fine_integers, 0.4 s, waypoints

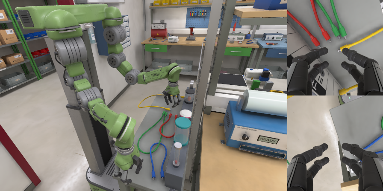R 433 -412 100, 0 0 -100, 29 96 0, 31, tips 18 -23 146, 18 23 146, -18 23 146, -18 -23 147. L 486 162 74, 1 1 -100, -85 52 0, 31, tips 19 23 146, 18 -24 146, -18 -23 147, -18 23 147. Base. Camera 636 -713 681, -33 79 -52, 93 35 -5
43286,-41161,10041,-4550,-31032,-37,3056,1842,-2338,14646,1842,2318,14616,-1842,2319,14616,-1842,-2263,14652,48647,16250,7393,-15319,27266,74,3082,1868,2310,14634,1842,-2372,14638,-1842,-2320,14658,-1842,2333,14651,0,0,0

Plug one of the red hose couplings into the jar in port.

43265,-41137,9991,-4529,-31033,-31,3039,1842,-2303,14633,1842,2352,14624,-1842,2351,14624,-1842,-2279,14625,48862,8823,5171,-22004,22393,47,3054,1867,2313,14629,1842,-2338,14629,-1842,-2301,14658,-1842,2386,14634,-6,-3,0
